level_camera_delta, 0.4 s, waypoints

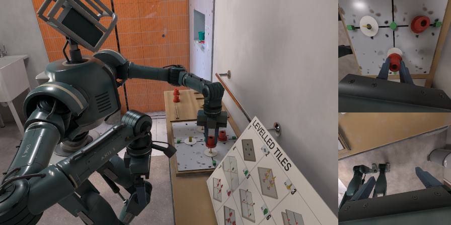R -98 506 520, -1 100 0, 1 0 -100, 110. L 141 543 792, 0 100 0, 98 0 -21, 25. Base. Camera 635, -2 46 89, 100 5 0

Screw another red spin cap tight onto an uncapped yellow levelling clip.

R500499500502500500500 L499505500500500500492 B500500500
